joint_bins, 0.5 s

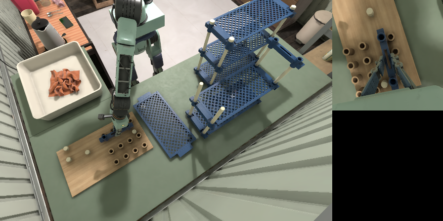R joints 23 63 -16 79 -7 29 71, 513 -414 842, -1 -35 -94, -100 6 -1, 22. Torso joints 443. Base. Camera 887 -336 1738, -34 23 -91, 53 84 1

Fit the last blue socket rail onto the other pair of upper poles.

119 82 145 159 106 130 99 2 128 128 128 128
